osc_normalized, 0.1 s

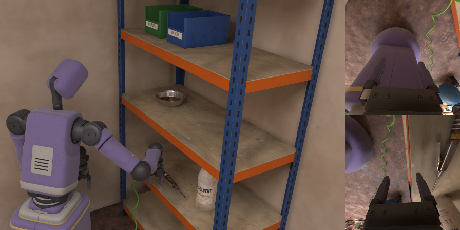R 308 -369 509, 1 -1 -100, 71 -71 1, 56. L 224 -28 477, -1 0 -100, 0 -100 0, 68. Camera -1125 -733 1526, 89 18 -41, 22 -97 4

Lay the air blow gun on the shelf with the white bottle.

[-0.070, 0.032, 0.004, 0.000, 0.000, 0.000, -0.65, -0.001, 0.003, 0.001, -0.005, -0.007, 0.000, -1.00]
